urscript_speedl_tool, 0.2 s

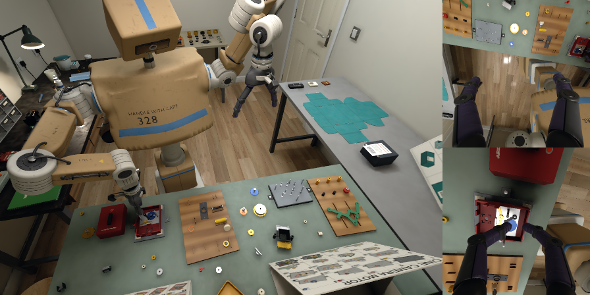R -344 798 439, -8 100 4, -32 -7 94, 18, tips 0 -16 146, 0 19 147. L 112 410 588, 0 100 0, -92 0 -39, 126, tips 0 75 146, 0 -74 147. Base. Camera 888, -1 71 70, 100 1 0

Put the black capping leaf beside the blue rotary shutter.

speedl(in_tool([0.004, 0.003, -0.054, -0.02, 0.01, 0.00]), a=5) # right
rq_move(220) # right
set_thumb([0.000, -0.006, 0.000]) # right
set_index([0.000, 0.000, 0.000]) # right
speedl(in_tool([0.000, 0.000, 0.000, 0.00, 0.00, 0.00]), a=5) # left
rq_move(0) # left
set_thumb([0.000, 0.000, 0.000]) # left
set_index([0.000, 0.000, 0.000]) # left
set_base([0.000, 0.000, 0.00])
